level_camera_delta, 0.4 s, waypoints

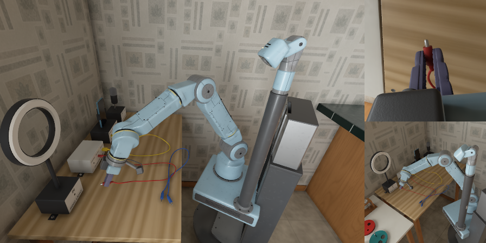R -244 526 471, -37 90 -23, -34 10 93, 10. Base. Camera 631, 2 49 87, 100 -5 0

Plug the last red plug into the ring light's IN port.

R437514516495532499490 B500500500
